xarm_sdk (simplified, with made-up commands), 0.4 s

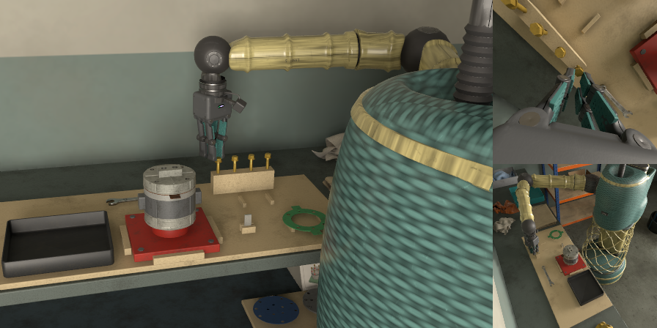R 766 -225 115, 1 0 -100, -5 100 0, 13. Base. Camera -247 658 642, 66 -65 -38, -69 -72 3
arm.set_servo_cartesian([766.0, -224.9, 115.2, -179.8, 0.3, -177.2])
arm.set_gripper_position(102)
base.move(0.0, 0.0, 0.0)

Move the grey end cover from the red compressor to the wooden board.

arm.set_servo_cartesian([765.9, -225.2, 117.3, -180.0, 0.1, -177.2])
arm.set_gripper_position(205)
base.move(0.1, 0.0, 0.0)
